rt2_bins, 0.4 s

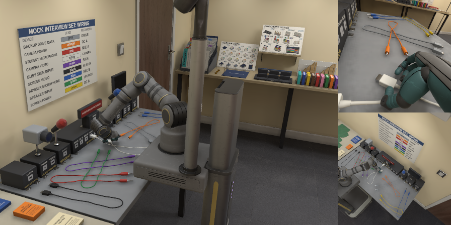R 483 -161 12, 44 -32 -84, -59 -80 0, 18, tips 14 18 90, 14 60 92, 5 37 63. Base. Camera -336 1226 806, 31 -88 -36, -94 -34 4

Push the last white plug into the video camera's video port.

0 129 128 122 128 128 128 198 128 128 128 128 128 128 128 128 128 128 128 128
